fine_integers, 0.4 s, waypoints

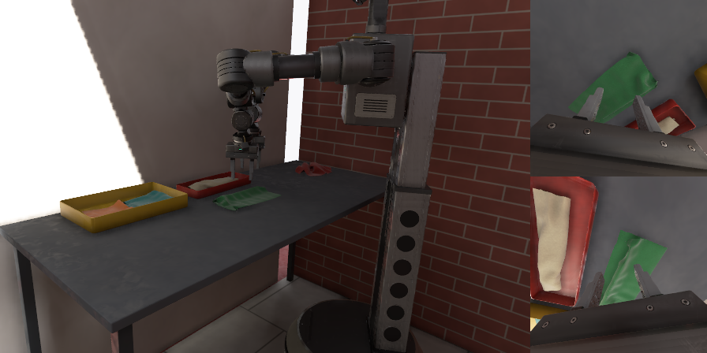R 479 -90 115, -2 8 -100, -99 -10 1, 53. L 472 85 114, 1 -10 -100, 100 10 0, 53. Base. Camera 178 1352 448, 16 -96 -25, -98 -17 4
47929,-8965,11504,-22965,20733,966,5345,47165,8500,11381,20600,22753,-1008,5338,0,0,0

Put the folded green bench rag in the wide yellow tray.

49305,-6288,10238,-26226,16265,1315,6045,44079,6329,10180,15887,25680,-1050,6038,-18,0,0
